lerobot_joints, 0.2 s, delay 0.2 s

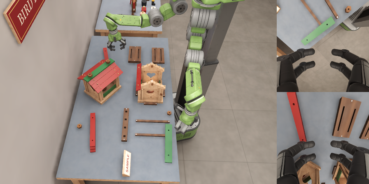R joints 3 -15 63 51 129 137 -50, 461 -215 148, -13 2 -99, -99 9 13, 36, tips 18 -26 130, 18 26 130, -18 26 130, -18 -27 130. L joints 67 -27 85 46 47 -130 14, 233 558 204, 0 1 -100, -82 -57 -1, 39, tips 18 28 131, 18 -27 131, -18 -27 130, -18 27 130. Torso joints 840. Base. Camera 629 1081 1254, -16 -60 -78, -97 23 1
{"right_j1.pos": 3.2, "right_j2.pos": -14.7, "right_j3.pos": 63.4, "right_j4.pos": 51.4, "right_j5.pos": 128.8, "right_j6.pos": 137.4, "right_j7.pos": -49.7, "right_grip.pos": 29, "right_thumb_x.pos": 18.4, "right_thumb_y.pos": -26.1, "right_thumb_z.pos": 130.4, "right_index_x.pos": 18.4, "right_index_y.pos": 26.2, "right_index_z.pos": 130.2, "right_middle_x.pos": -18.4, "right_middle_y.pos": 26.0, "right_middle_z.pos": 130.4, "right_ring_x.pos": -18.4, "right_ring_y.pos": -26.6, "right_ring_z.pos": 130.0, "left_j1.pos": 67.1, "left_j2.pos": -27.3, "left_j3.pos": 85.4, "left_j4.pos": 45.8, "left_j5.pos": 47.1, "left_j6.pos": -130.0, "left_j7.pos": 14.4, "left_grip.pos": 31, "left_thumb_x.pos": 18.4, "left_thumb_y.pos": 27.7, "left_thumb_z.pos": 130.6, "left_index_x.pos": 18.4, "left_index_y.pos": -27.2, "left_index_z.pos": 130.6, "left_middle_x.pos": -18.4, "left_middle_y.pos": -27.4, "left_middle_z.pos": 130.3, "left_ring_x.pos": -18.4, "left_ring_y.pos": 27.1, "left_ring_z.pos": 130.5, "t1.pos": 840.0, "forward.pos": 0.0, "left.pos": 0.0, "turn_left.pos": 0.0}

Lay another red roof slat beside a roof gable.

{"right_j1.pos": 9.9, "right_j2.pos": 4.8, "right_j3.pos": 41.6, "right_j4.pos": 44.8, "right_j5.pos": 142.8, "right_j6.pos": 112.9, "right_j7.pos": -44.4, "right_grip.pos": 29, "right_thumb_x.pos": 18.4, "right_thumb_y.pos": -26.1, "right_thumb_z.pos": 130.4, "right_index_x.pos": 18.4, "right_index_y.pos": 26.3, "right_index_z.pos": 130.1, "right_middle_x.pos": -18.4, "right_middle_y.pos": 25.8, "right_middle_z.pos": 130.3, "right_ring_x.pos": -18.4, "right_ring_y.pos": -26.7, "right_ring_z.pos": 130.0, "left_j1.pos": 67.2, "left_j2.pos": -27.4, "left_j3.pos": 85.4, "left_j4.pos": 45.8, "left_j5.pos": 47.1, "left_j6.pos": -130.0, "left_j7.pos": 14.3, "left_grip.pos": 31, "left_thumb_x.pos": 18.4, "left_thumb_y.pos": 27.1, "left_thumb_z.pos": 130.6, "left_index_x.pos": 18.4, "left_index_y.pos": -27.5, "left_index_z.pos": 130.3, "left_middle_x.pos": -18.4, "left_middle_y.pos": -27.6, "left_middle_z.pos": 130.4, "left_ring_x.pos": -18.4, "left_ring_y.pos": 27.4, "left_ring_z.pos": 130.6, "t1.pos": 840.0, "forward.pos": 0.0, "left.pos": -0.1, "turn_left.pos": 0.0}
